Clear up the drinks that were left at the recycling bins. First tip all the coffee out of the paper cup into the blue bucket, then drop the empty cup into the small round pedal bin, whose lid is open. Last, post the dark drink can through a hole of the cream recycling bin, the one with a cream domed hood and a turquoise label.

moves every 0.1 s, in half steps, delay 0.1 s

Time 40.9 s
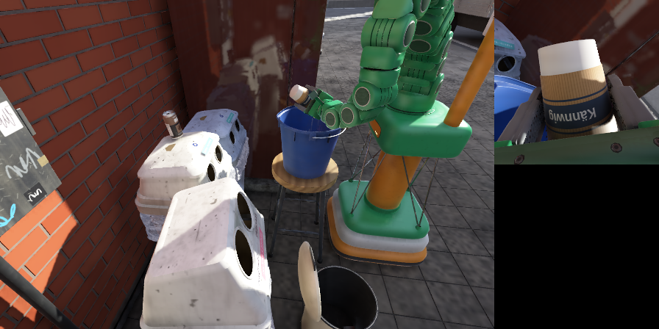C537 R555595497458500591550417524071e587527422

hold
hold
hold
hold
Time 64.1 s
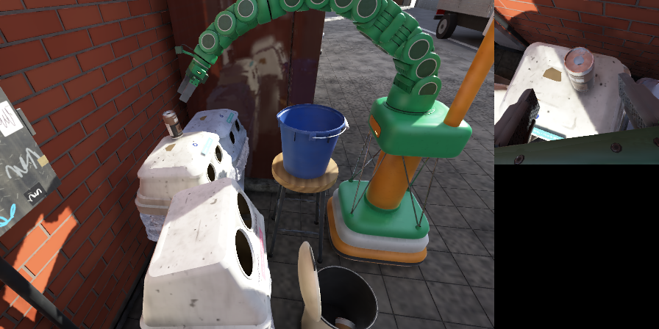C537 R435588483441577476469506595094e537509500

hold
hold
hold
hold
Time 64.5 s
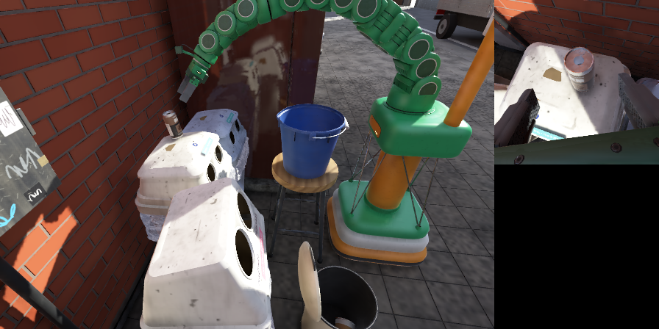C537 R435588483441577476469506595094e537509500

R492510498500500500497
R480524494
R468540492498502499497
R459550487498502499497
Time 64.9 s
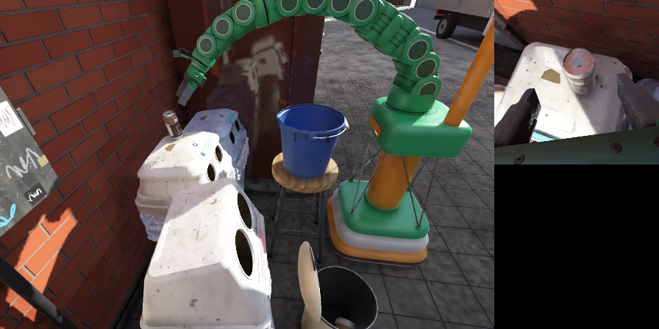C537 R430593482442578476470507595090e533516499

R460556485
R462550486499500502497
R470544488
R476532489499500502497
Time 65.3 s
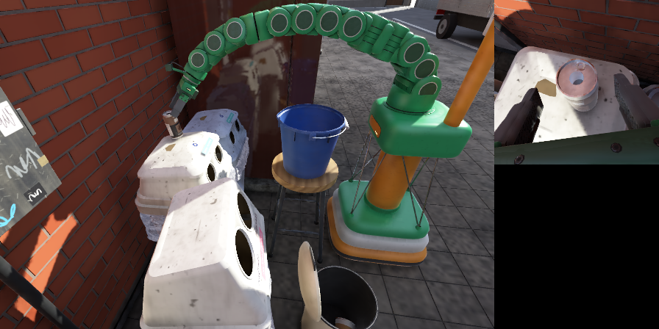C537 R423604479442578476470507595085e527527497

R481524492
R485522494500500500497
R491512495
R496500498499500502497
